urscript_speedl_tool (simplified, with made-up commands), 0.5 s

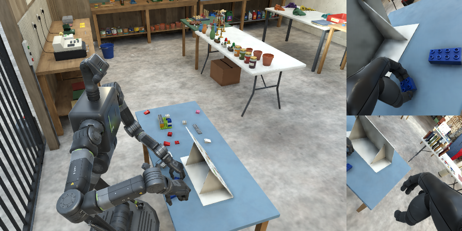R -8 893 699, 0 100 0, 84 0 54, 48, tips 14 15 124, 24 78 125, 6 78 125, -10 40 66, -22 39 60. L -8 1240 1125, 0 100 0, -95 0 30, 25, tips 15 -25 124, 24 -65 125, 6 -65 125, -10 -40 60, -21 -40 55. Base. Camera 1260, -1 56 83, 100 3 0

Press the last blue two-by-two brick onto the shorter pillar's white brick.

right: speedl(in_tool([0.000, 0.000, 0.000, 0.00, 0.00, 0.00]), a=5)
right: rq_move(127)
right: set_thumb([0.000, 0.000, 0.000])
right: set_index([0.000, 0.000, 0.000])
right: set_middle([0.000, 0.000, 0.000])
right: set_ring([0.000, 0.000, 0.000])
right: set_little([0.000, 0.000, 0.000])
left: speedl(in_tool([-0.053, 0.024, -0.169, 0.00, 0.00, -0.48]), a=5)
left: rq_move(226)
left: set_thumb([0.000, 0.000, 0.000])
left: set_index([0.000, 0.000, 0.000])
left: set_middle([0.000, 0.000, 0.000])
left: set_ring([0.000, -0.002, -0.002])
left: set_little([-0.001, -0.002, -0.005])
set_base([0.000, 0.000, 0.000])
